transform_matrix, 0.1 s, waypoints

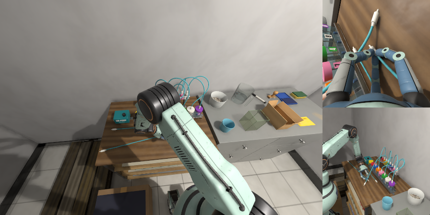R 416 105 814, 12 -71 -69, -10 69 -72, 5, tips 0 -13 146, 9 2 144, -9 2 144. Base. Head -6 50. Camera 47 202 1552, 64 -7 -77, -11 -99 0
matrix: -0.988 -0.102 0.117 0.416 -0.155 0.686 -0.711 0.105 -0.007 -0.721 -0.693 0.814; gripper: 0.005; thumb: 0.000 -0.013 0.146; index: 0.009 0.002 0.144; middle: -0.009 0.002 0.144
base: 0.000 0.000 0.000
head: -0.105 0.872

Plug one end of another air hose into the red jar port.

matrix: -0.988 -0.103 0.117 0.416 -0.156 0.686 -0.711 0.112 -0.007 -0.720 -0.694 0.825; gripper: 0.000; thumb: 0.000 -0.011 0.145; index: -0.005 -0.001 0.136; middle: 0.004 -0.001 0.136
head: -0.117 0.871
